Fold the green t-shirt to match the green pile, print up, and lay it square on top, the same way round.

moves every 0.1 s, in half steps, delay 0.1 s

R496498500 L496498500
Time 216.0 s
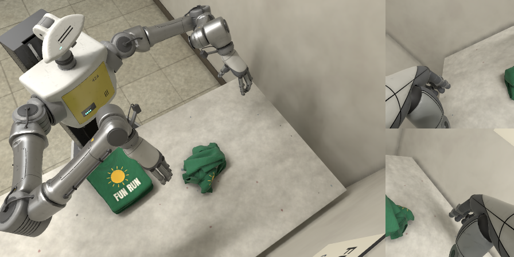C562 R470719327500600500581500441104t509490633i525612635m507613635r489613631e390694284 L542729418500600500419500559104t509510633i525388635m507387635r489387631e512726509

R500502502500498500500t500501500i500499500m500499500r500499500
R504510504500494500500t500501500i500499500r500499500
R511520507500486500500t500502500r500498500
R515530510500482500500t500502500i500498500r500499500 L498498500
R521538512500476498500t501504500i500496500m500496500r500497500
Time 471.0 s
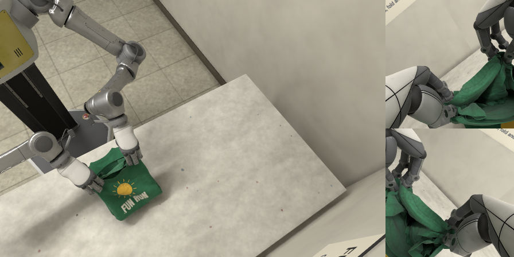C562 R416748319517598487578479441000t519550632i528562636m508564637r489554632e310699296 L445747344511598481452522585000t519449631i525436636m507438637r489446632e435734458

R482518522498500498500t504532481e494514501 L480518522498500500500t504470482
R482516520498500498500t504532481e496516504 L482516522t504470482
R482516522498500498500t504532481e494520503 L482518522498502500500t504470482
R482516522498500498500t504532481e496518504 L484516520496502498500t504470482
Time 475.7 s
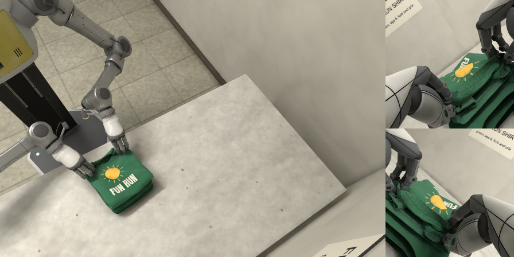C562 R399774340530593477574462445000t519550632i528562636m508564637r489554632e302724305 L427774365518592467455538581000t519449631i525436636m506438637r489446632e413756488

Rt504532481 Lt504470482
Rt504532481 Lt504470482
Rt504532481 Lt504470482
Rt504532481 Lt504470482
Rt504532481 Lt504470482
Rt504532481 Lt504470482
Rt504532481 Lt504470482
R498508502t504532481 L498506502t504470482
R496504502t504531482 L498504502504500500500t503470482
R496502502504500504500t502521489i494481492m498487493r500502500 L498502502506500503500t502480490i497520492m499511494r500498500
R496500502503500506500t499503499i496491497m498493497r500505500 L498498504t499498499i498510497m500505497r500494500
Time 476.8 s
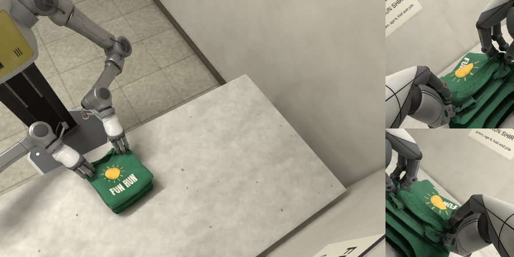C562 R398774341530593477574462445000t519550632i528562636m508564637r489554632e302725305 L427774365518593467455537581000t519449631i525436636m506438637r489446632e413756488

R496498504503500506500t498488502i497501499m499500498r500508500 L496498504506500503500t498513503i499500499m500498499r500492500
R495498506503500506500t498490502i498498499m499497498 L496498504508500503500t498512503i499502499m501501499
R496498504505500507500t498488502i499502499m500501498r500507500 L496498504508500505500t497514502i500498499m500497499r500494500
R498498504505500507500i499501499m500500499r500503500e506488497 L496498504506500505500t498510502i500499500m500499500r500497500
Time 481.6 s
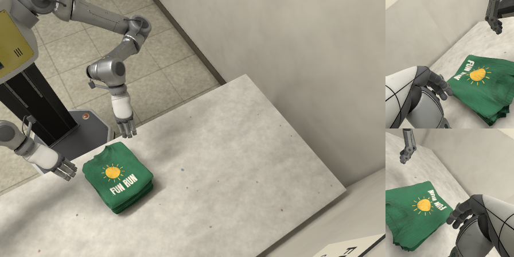C562 R385746334506600497590493456065t512510634i525592636m507591635r488592632e289694291 L436746377502600493469507595065t512490634i525409635m507408636r488408632e441726488

R491484489500498500500t500498500i500501500m500502500 L509484507t500502500i500498500m500499500r500499500
R489480487t499496500i500504500m500505500r500504500 L513480509500502500500t499504500i500496500m500496500r500496500
R490478485t500498500i500502500m500502500r500502500 L515478512t500502500i500498500m500498500r500498500
R488478485t499495500i500505500m500504500r500504500 L515478512t499505500i500495500m500495500r500495500
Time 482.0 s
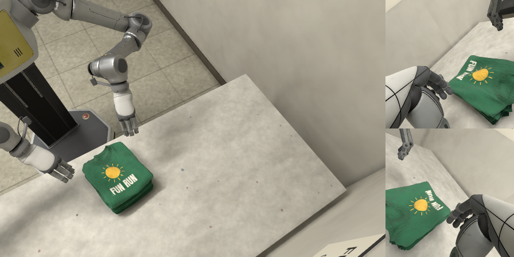C562 R383743331506600497590493457072t511507634i525595636m507596636r488596632e286689290 L439743379502600493470507595073t511494634i525404635m507404636r488404632e442722490

R488478483t500498500i500502500m500502500r500502500 L515478512t500502500i500498500m500498500r500498500
R488478483500498500500t499495500i500505500m500505500r500505500 L515478512500502500500t499505500i500495500m500495500r500495500
R488478483t500498500i500502500m500502500r500503500 L515476510t500503500i500498500m500497500r500497500
R488478485t499495500i500505500m500505500r500505500 L513476509t499505500i500495500m500494500r500495500
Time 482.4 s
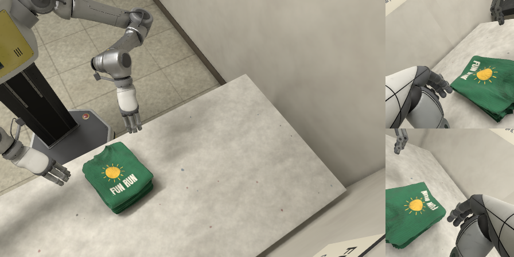C562 R382739328506600497590493458080t511503634i525599636m507599636r488600632e282686290 L442739381502600493471507595081t511498634i525400636m507400636r488400632e443720492

R490478483t500497500i500502500m500503500r500502499 L515478512i500497500m500497500r500497500
R490478483500498500500t499495500i500505500m500506500r500505499 L515478512t499505500i500494500m500495500r500495500
R488478483t500497500i500503500m500503500r500503500 L515478512500502500500i500497500
R488478485t499495500i500506500m500505500r500506500 L515478512t499505500i500495500m500494500r500494500
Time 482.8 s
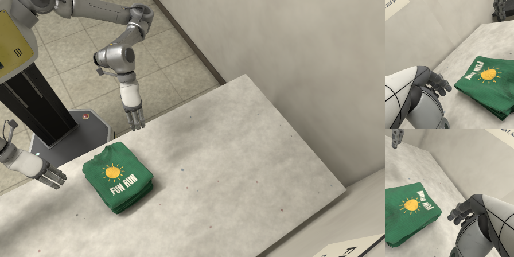C562 R379734324506600497591493459091t510497634i525605636m507605636r488605631e276681289 L446734383502600493471507596093t510504634i525394636m507394636r488394632e445715495

R488478485t500497500i500503500m500503500r500503500 L515478512m500497500r500497500
R489480487500498500500t499495499i500505499m500505499r500505500 L513480511t499504499i499495500m499495500r500495500
R491482487i500502500 L511482509
R493486491t499496499i500504499m500504500r500504500 L507486507500502500500t500503499i500497499m500497499r500497499
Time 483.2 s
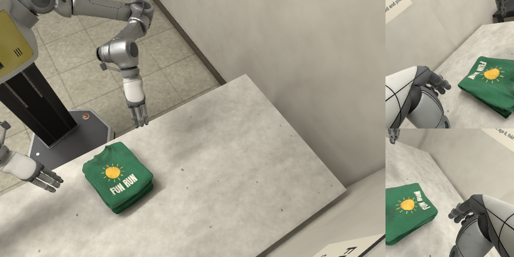C562 R378731321506600497591493460100t509493634i525609635m507609635r488610631e273677289 L449731385502600493472507596102t509508634i525389635m506390636r488389632e446712496

R495490493 L506490505i500499500
R496494498
L500496502m500499500
hold
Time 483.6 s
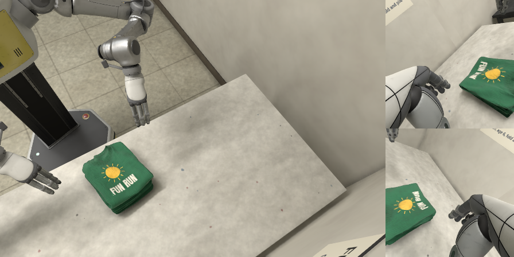C562 R377729319506600497591493460104t509490633i525609636m507612635r488613631e271676289 L450729386502600493473507596104t509510633i525387635m507388635r488387631e446710497

hold
hold
hold
R498498502
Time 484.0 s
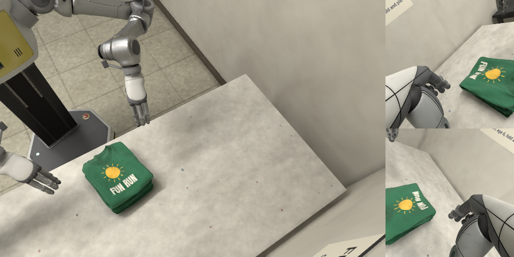C562 R377729319506600497591493460104t509490633i525609636m507612635r488613631e271675289 L450729386502600493473507596104t509510633i525388635m507387635r488387631e446710497

hold
hold
hold
hold
